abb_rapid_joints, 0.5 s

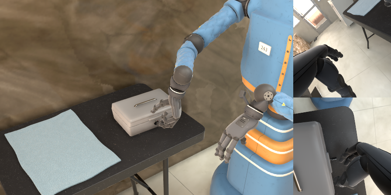R joints 70 6 -63 60 39 -93 -83, 642 -128 90, 53 -59 -61, -34 52 -79, 42, tips 17 18 124, 26 76 125, 6 77 125, -13 41 67. L joints 35 25 -35 112 15 -90 40, 541 171 87, 0 0 -100, -100 0 0, 96, tips 17 13 122, 29 -106 123, 6 -107 125, -18 -107 121. Torso joints 315. Camera 1315 779 895, -48 -70 -54, -82 57 -1
T_ROB_R: MoveAbsJ [70.1,5.8,-63.1,60.2,39.3,-92.8,-82.9], vmax, fine, tool0;
T_ROB_R: g_MoveTo 42.2;
T_ROB_R: Set_thumb [17.1,17.7,123.7];
T_ROB_R: Set_index [26.2,75.8,124.9];
T_ROB_R: Set_middle [5.6,77.0,124.7];
T_ROB_R: Set_ring [-13.1,40.6,66.8];
T_ROB_L: MoveAbsJ [35.3,25.2,-35.1,111.8,14.9,-89.7,39.9], vmax, fine, tool0;
T_ROB_L: g_MoveTo 96.0;
T_ROB_L: Set_thumb [16.9,12.6,122.0];
T_ROB_L: Set_index [29.1,-106.0,123.5];
T_ROB_L: Set_middle [5.6,-106.9,124.6];
T_ROB_L: Set_ring [-18.0,-107.0,121.0];
Set_torso [315.3];

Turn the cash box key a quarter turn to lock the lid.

T_ROB_R: MoveAbsJ [71.6,2.4,-65.5,53.5,45.5,-98.0,-100.1], vmax, fine, tool0;
T_ROB_R: g_MoveTo 24.1;
T_ROB_R: Set_thumb [17.3,30.4,121.9];
T_ROB_R: Set_index [25.6,66.5,123.8];
T_ROB_R: Set_middle [5.6,68.5,123.2];
T_ROB_R: Set_ring [-13.2,40.0,64.7];
